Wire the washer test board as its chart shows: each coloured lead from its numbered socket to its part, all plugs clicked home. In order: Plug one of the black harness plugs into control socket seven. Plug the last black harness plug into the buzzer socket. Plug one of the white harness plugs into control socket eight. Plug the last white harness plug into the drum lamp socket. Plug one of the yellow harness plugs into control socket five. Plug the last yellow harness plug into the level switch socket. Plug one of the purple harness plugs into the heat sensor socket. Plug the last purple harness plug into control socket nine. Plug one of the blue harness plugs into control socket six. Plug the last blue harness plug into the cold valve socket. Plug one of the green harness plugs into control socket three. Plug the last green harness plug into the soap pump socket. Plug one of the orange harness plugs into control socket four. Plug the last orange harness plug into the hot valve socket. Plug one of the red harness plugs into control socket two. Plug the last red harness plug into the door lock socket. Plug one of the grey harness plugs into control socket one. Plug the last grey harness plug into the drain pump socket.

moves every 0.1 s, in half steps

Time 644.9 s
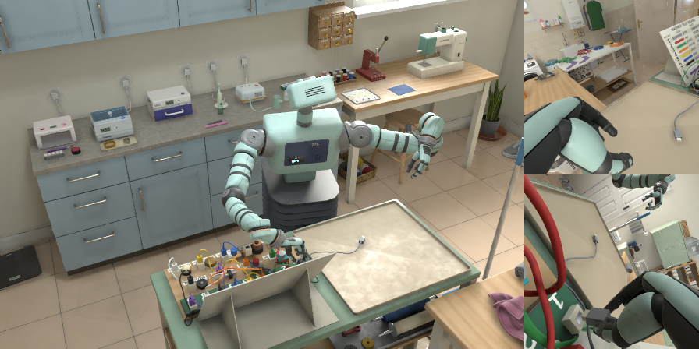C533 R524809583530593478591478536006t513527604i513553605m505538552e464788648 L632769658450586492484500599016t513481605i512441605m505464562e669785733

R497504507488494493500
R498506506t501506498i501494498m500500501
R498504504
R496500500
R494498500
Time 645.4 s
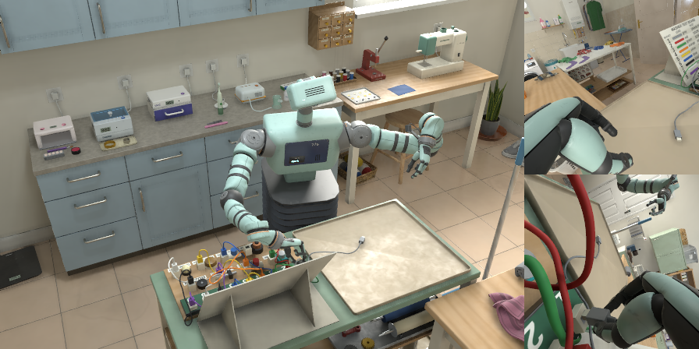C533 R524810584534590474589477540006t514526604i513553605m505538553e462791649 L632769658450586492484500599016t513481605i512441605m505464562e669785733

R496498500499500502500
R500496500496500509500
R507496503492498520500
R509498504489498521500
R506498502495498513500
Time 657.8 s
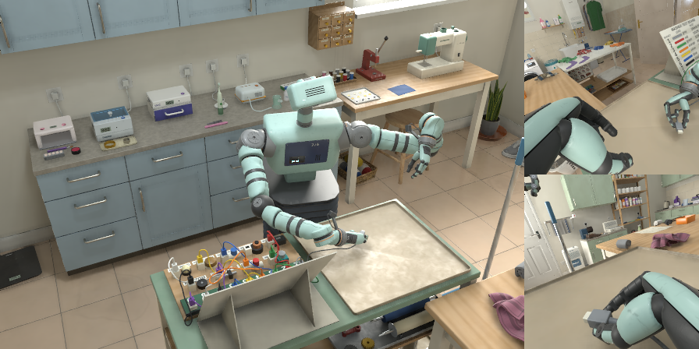C533 R585818627538554575589499455007t513525604i513551606m506537555e491800651 L632769658450586492484500599016t513481605i512441605m505464562e670785733

R497470503t501510497i501491497
R494440504i502490497m500501499
R488412502497498501500
R483392499493496501500t501512497i502488496m500501498
R477382499490496502500t501514496i502486495
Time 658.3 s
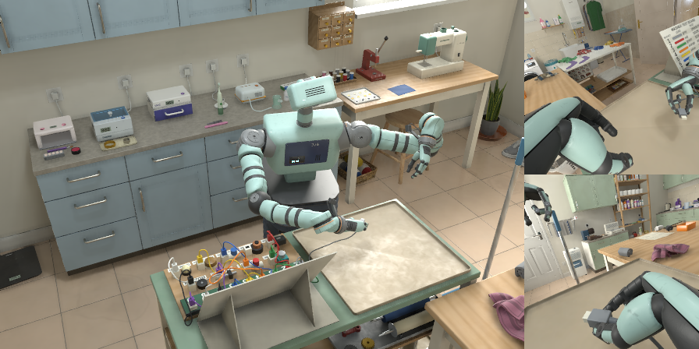C533 R583801626537556574590499456007t513525604i514551606m506538554e488791647 L632769658450586492484500599016t513481605i512441605m505464562e670785733

R472378499490494504500t501516495i502484494
R466374499488492504500t502518494i503482493e488416482
R460376498483492504500t502520493i503480492e486412486
R453378498481492505500
R447382497479490504500t503520493i500480491
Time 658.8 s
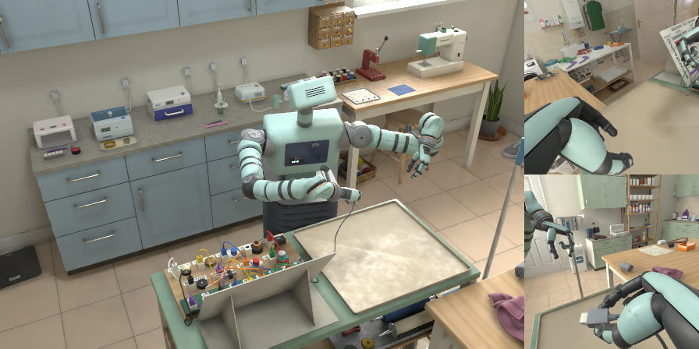C533 R573768625530568567593497462004t511527604i523548605m506538553e483769643 L632769658450586492484500599016t513481605i512441605m505464562e670785733

R434392496474488504500t507520493i494481491
R420402495472486506500
R404416492468484504500t509521493i504481492
R393434492462482502500
R383454490461480501500t502521492
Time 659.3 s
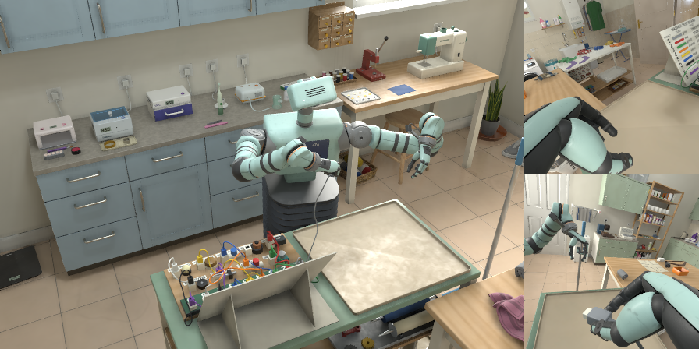C533 R550744622520586548597491476006t517525605i513550605m506538553e473752645 L632769658450586492484500599016t513481605i512441605m505464562e670785733

R376472490459480500500
R375488489460478498500
R375502489460478498500t498520493
R376518490460478496500
R380532491462478493500
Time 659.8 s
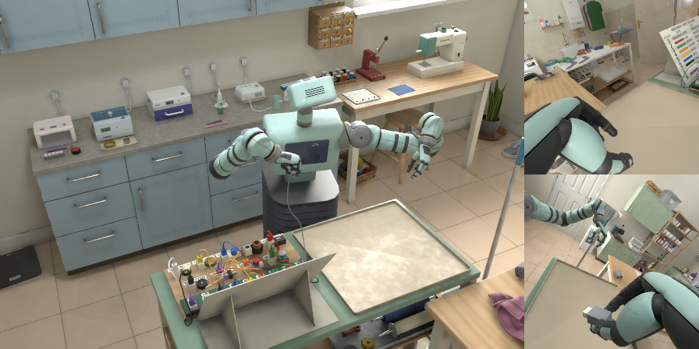C533 R516743618516598514599483500006t517526605i513550606m506538553e452753650 L632769658450586492484500599016t513481605i512441605m505464562e670785733

R385552489464480492500
R395570491468480493500
R410588493473482493500
R425600493477484493500t498521492
R440610494481486494500e466594534
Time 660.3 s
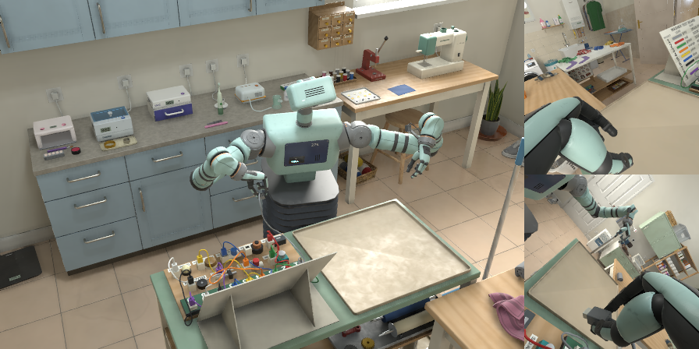C533 R492760614524597490595478521006t516526605i513550606m506538553e433773659 L632769658450586492484500599016t513481605i512441605m505464562e670785733

R450616496484490496500e479598535
R456620497486490496500e487596536
R461622499489490495500e494590536
R468614500491492496500e502582536
R474602500492496499500e509570530
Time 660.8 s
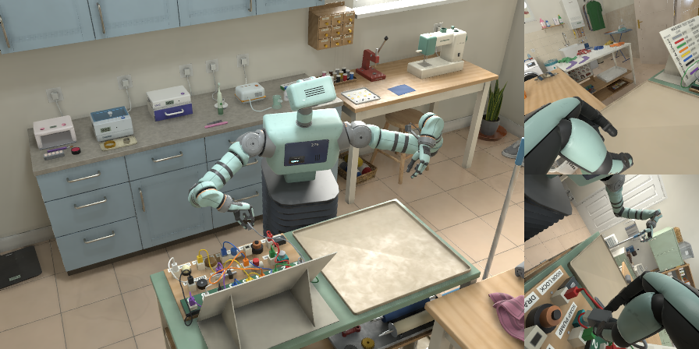C533 R479795612532592479591477534006t513526604i513550606m506538553e429799669 L632769658450586492484500599016t513481605i512441605m505464562e670785733

R484582502496498500500e512554522
R493558501
R497530501t502517494i503482493
R499508502500500500500t501511497i502488496
Rt501509497i501490497
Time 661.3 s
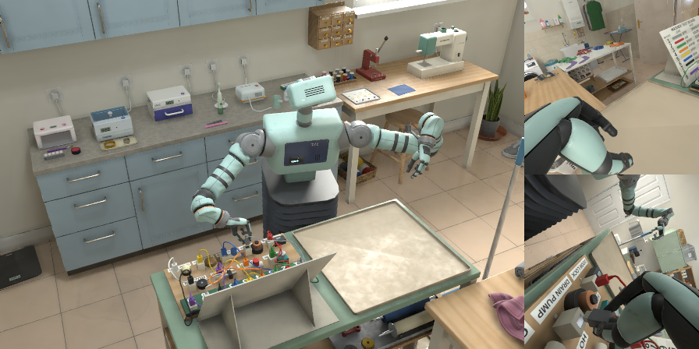C533 R477809612532592477591477535006t513526605i513551606m506538553e431808674 L632769658450586492484500599016t513481605i512441605m505464562e669785733

hold
hold
hold
hold
R502496501
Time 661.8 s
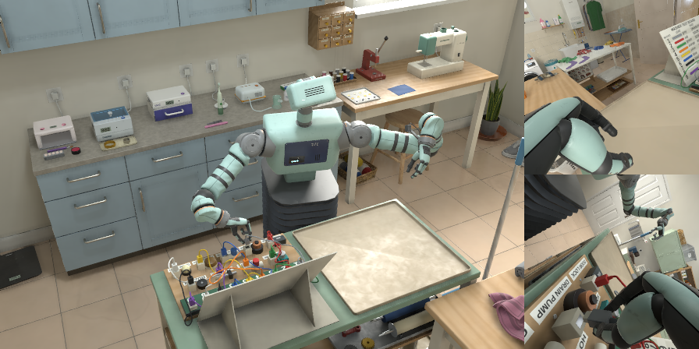C533 R477809612532592477591477535007t513525604i513551606m506538553e431807673 L632769658450586492484500599016t513481605i512441605m505464562e669785733

hold
hold
hold
R496504505493498495500
R495510507489496491500
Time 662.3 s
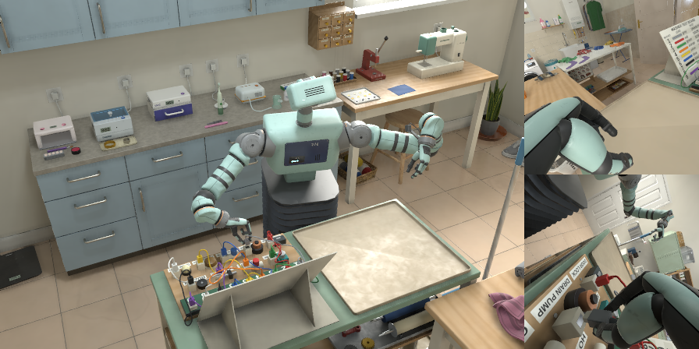C533 R477810612535590475590476537007t513525604i513551606m506538553e431808674 L632769658450586492484500599016t513481605i512441605m505464562e669785733

R497510503492498492500t501509498i501491497
R497506501
R497502501t501508498
R496498498
R496498498499498502500
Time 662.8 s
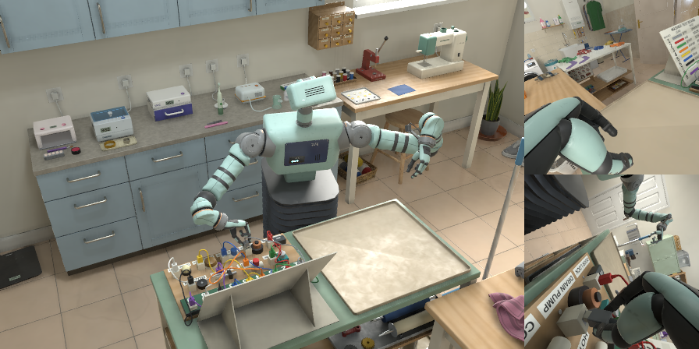C533 R476811612537589473589475538007t513525604i513551606m506538553e432811675 L632769658450586492484500599016t513481605i512441605m505464562e669785733

R498498499498498506500i501492498
R504498502494498515500
R510500502489498521500
R510500502490498518500
R506498502494498508500
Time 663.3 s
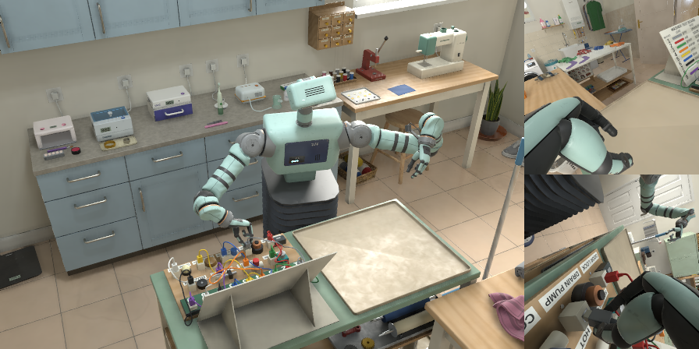C533 R477812611525591468591489541007t513525604i513551606m506538553e432809674 L632769658450586492484500599016t513481605i512441605m505464562e669785733

R500500504492500499500t502508498
R497500507487500495500
R494502510482500492500t502509498i501490497
R495504511480502492500t502510497i502489496e517542522
R495506511482500490500t502512496i502487495e521542522
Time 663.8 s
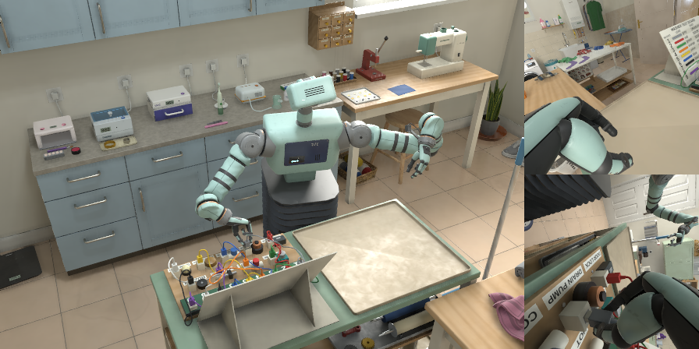C533 R477812613530584454590491542007t512525604i513551606m506538553e434816678 L632769658450586492484500599016t513481605i512441605m505464562e670785733

R495506511484500491500t503514496i503486495e518534520
R497506507t504515495i503485494
Rt504517495i503483494
R498502499500500500500t504516495
hold
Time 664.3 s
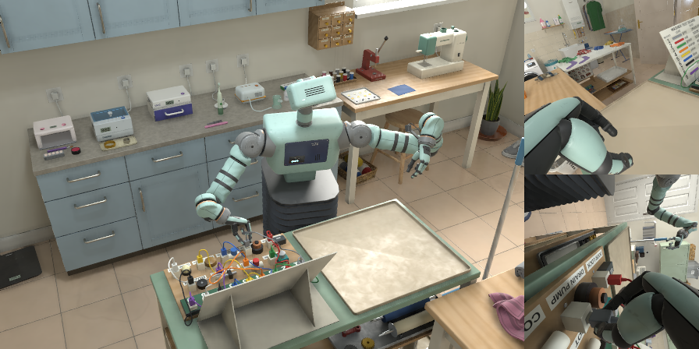C533 R476812614532580450590490542006t512526604i514551606m506538553e436820681 L632769658450586492484500599016t513481605i512441605m505464562e669785733

Ri502482493
R500504500501500498500t504519493i503479491
R499504497512498492500t506529487i506470484
R498506495520496489500t506532484i507468481
R498506495515498491500i507467481
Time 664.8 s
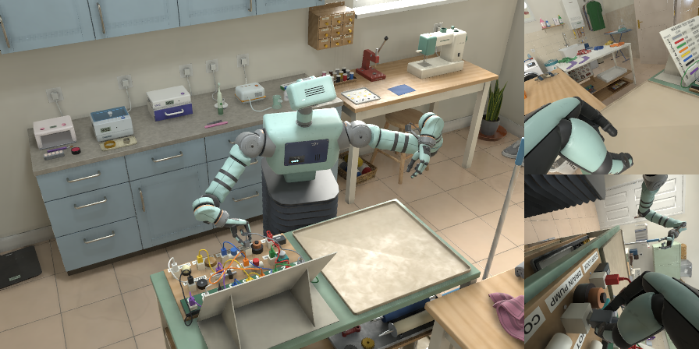C533 R476813613537582457589482543005t512527604i513550606m506538553e435818680 L632769658450586492484500599016t513481605i512441605m505464562e669785733

R497508497t507532484
R498510499
R499510502
R499512502
R500514500
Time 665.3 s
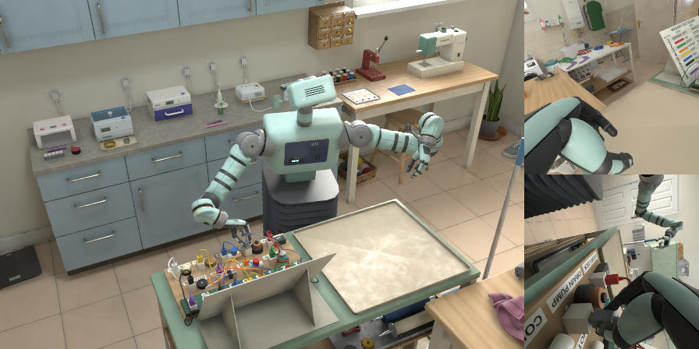C533 R476813613538582458589481542004t511528603i513551606m506538553e435818680 L632769658450586492484500599016t513481605i512441605m505464562e669785732

R501514498
R502516496
R500516496t506531485i507466480
R498516495
R498514495
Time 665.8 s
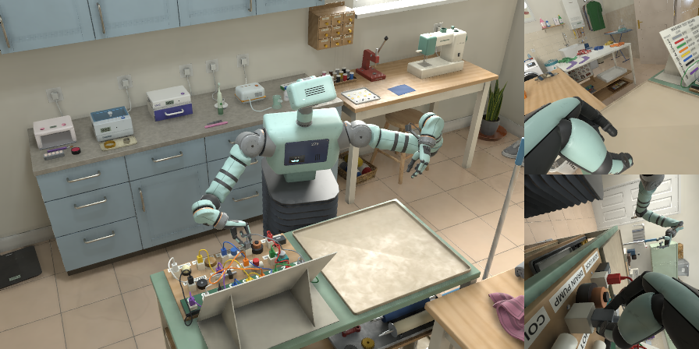C533 R476814613538582458588481542004t511528603i513552606m506538553e435819680 L632769658450586492484500599016t513481605i512441605m505464562e669785732

R495514496
R494514498
R496516498
hold
R500514496
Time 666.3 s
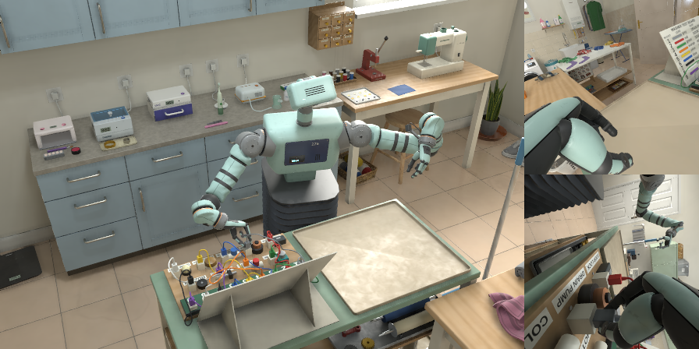C533 R476815613538582458589480542003t509529603i513552606m506538553e435819680 L632769658450586492484500599016t513481605i512441605m505464562e669785732

hold
hold
R498504499t507526487i506467482
R499496502t506520492i505474488
R499494502t505515495i503478491
R498492504t504512496i503482493
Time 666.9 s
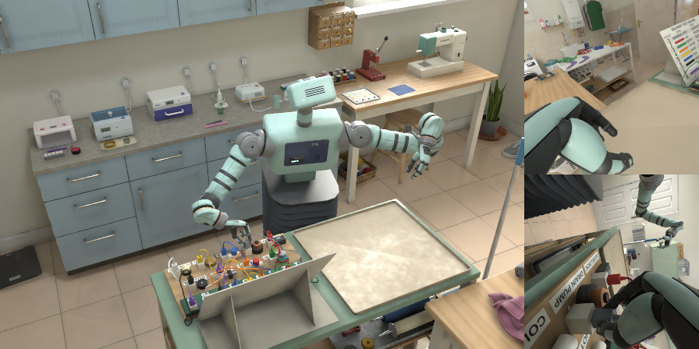C533 R476814613538583458589481542004t511528603i518552606m506538553e434818680 L632769657450586492484500599016t513481605i512441605m505464562e670785732

R498494504t502510497i500484494
Rt501508498i497487495
Rt501506499i499490497
hold
Rt502505499i501493498
Rt501502499i501497499
Rt500500499i500501500
Rt500499500
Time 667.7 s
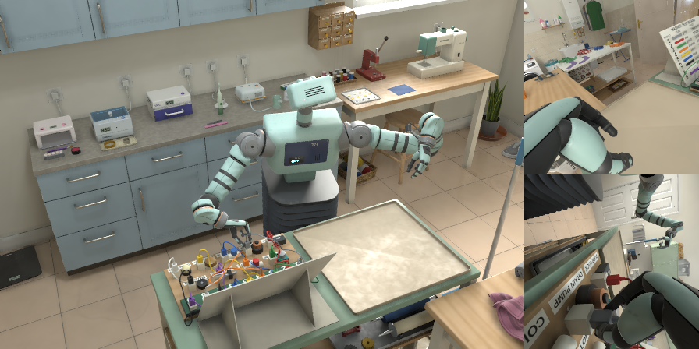C533 R476814613538583458589481542008t511525604i513554606m506538553e434818680 L632769658450586492484500599016t513481605i512441605m505464562e670785733

Rt500498500i500501500
Rt500497500i500502499
Rt500494500i500506499m500500501
Rt501496500i500506499m500501503
Ri500504500m500498506
Rt502499500i500501500m500498506
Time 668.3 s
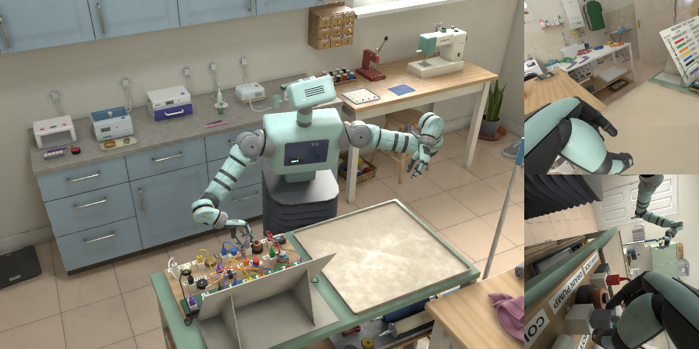C533 R476814613538583458589480542016t511520604i513560605m506538556e434818680 L632769658450586492484500599016t513481605i512441605m505464562e670785733

Rm500499506
Ri500499500
R498494504
R491476511
R483456521502502501500
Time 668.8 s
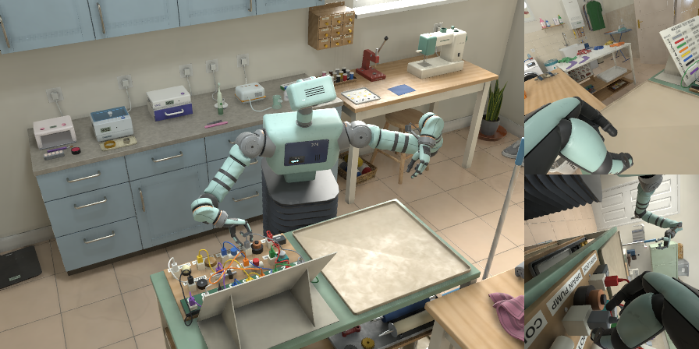C533 R475812614538582458589481542016t513520604i513559605m506537562e433817681 L632769658450586492484500599016t513481605i512441605m505464562e670785733

R478432528503508503500e467466501
R479414530507516505500e461452499
R487408525514528508500e456438497
R497410518520536510500e458426491
R502424516523540512500e464426494
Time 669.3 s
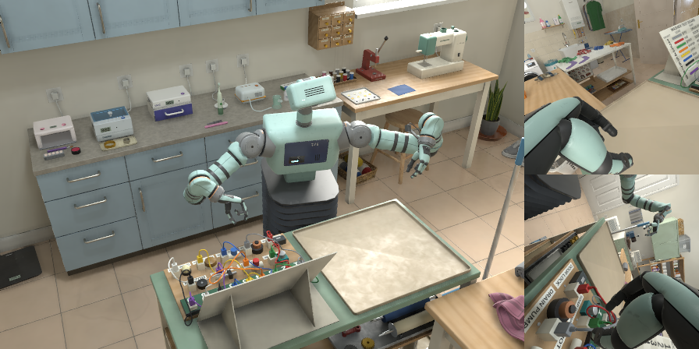C533 R471790621524589461596484521016t513520604i513559605m506537562e421802681 L632769658450586492484500599016t513481605i512441605m505464562e670785733

R505442515524544510500
R505454515525544508500
R502460516526542506500
R500462515524542504500
R501462513525542502500
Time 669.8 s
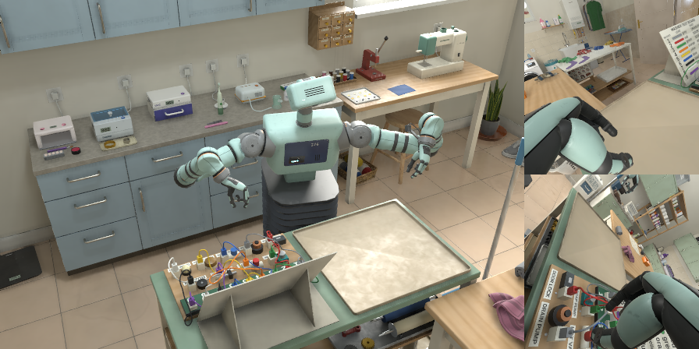C533 R471778625503598478597492477016t513520604i513559605m506537562e413782682 L632769658450586492484500599016t513481605i512441605m505464562e670785733

R501462513525538502500e492434503
R499460513522534500500
R500464511518528499500
R499472508512520496500
R498484506505510498500
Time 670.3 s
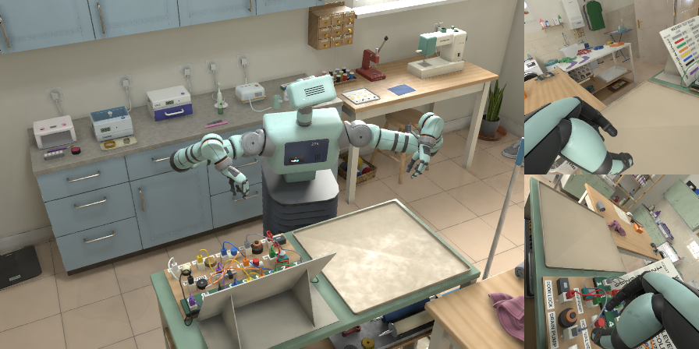C533 R471769628499600497586500449016t513520604i513559605m506537562e411766684 L632769658450586492484500599016t513481605i512441605m505464562e669785733

hold
R499498502500500500500
hold
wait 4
R498498504
hold
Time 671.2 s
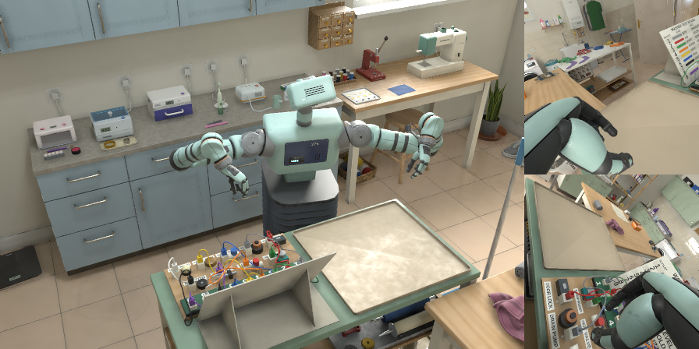C533 R471768628499600498585500448016t513520604i513559605m506537562e411765685 L632769658450586492484500599016t513481605i512441605m505464562e669785733

hold
hold
E492499
E468494
E435488
E406482
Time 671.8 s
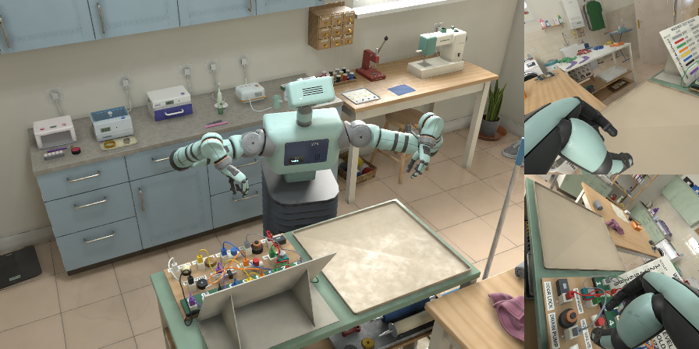C533 R471768628499600498585500448016t513520604i513559605m506537562e411765685 L632769658450586492484500599016t513481605i512441605m505464562e669785733

E392479
E397480
E421484
hold
hold
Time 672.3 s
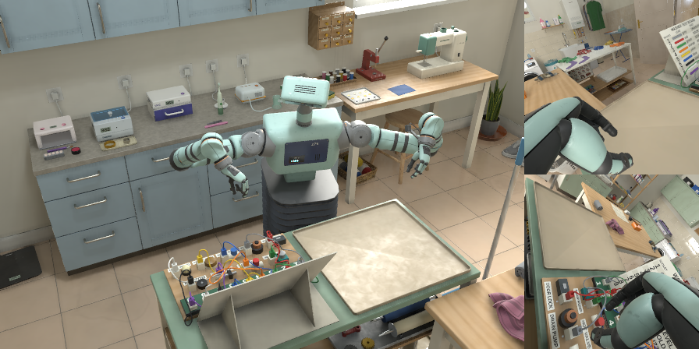C533 R471768628499600498585500448016t513520604i513559605m506537562e411765685 L632769658450586492484500599016t513481605i512441605m505464562e669785733

hold
hold
hold
hold
hold
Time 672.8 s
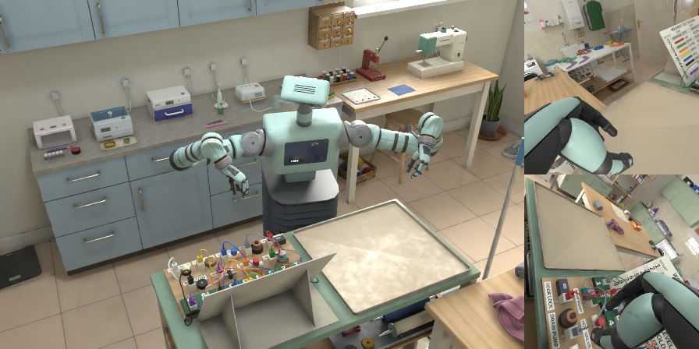C533 R471768628499600498585500448016t513520604i513559605m506537562e411765685 L632769658450586492484500599016t513481605i512441605m505464562e669785733

hold
hold
hold
hold
hold
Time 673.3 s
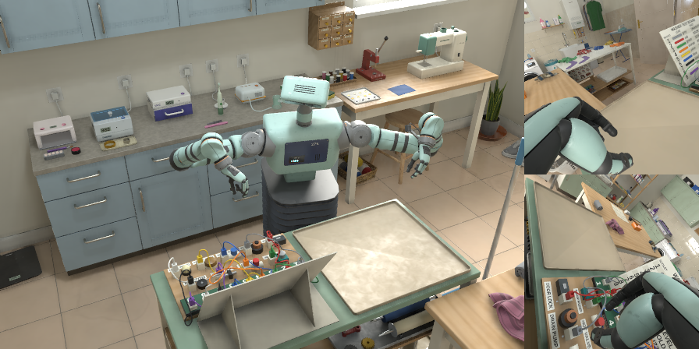C533 R471768628499600498585500448016t513520604i513559605m506537562e411765685 L632769658450586492484500599016t513481605i512441605m505464562e669785733

done
